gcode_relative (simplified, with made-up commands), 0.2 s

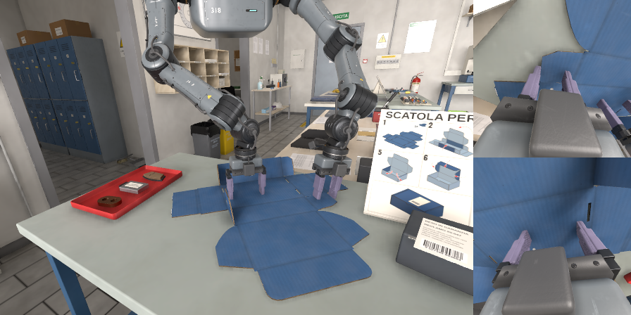R 405 -52 15, 0 0 -100, 2 -100 0, 94. L 490 176 19, 0 -13 -99, 2 -99 13, 45. Base. Camera 1039 -203 377, -92 18 -35, 20 98 -4

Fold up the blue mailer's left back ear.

T2 G91 G1 X0.0 Y-0.6 Z11.4 A-2.4 B-0.1 C0.1 S44.2
